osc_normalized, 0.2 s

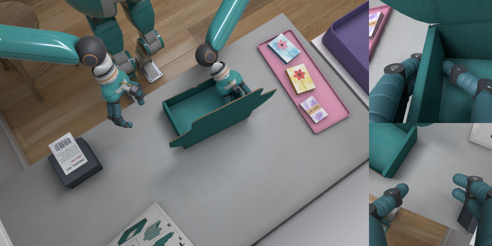R 528 -212 1018, 45 8 -89, 46 -87 16, 62, tips 0 -40 146, 12 39 146, -12 39 147. L 664 133 851, 76 24 -60, 4 -94 -33, 5, tips 0 24 143, 12 1 146, -12 4 145. Base. Camera 868 -277 1948, -24 17 -96, 56 83 1

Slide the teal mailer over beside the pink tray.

[0.000, 0.000, 0.000, 0.000, 0.000, 0.000, 0.01, 0.000, 0.000, 0.000, 0.000, 0.000, 0.000, 0.000, 0.000, 0.000, 0.000, 0.000, 0.000, 0.000, 0.000, 0.000, 1.00, 0.000, -0.006, 0.000, 0.000, 0.000, 0.000, 0.000, 0.008, 0.001, 0.307, 0.093, 0.000]
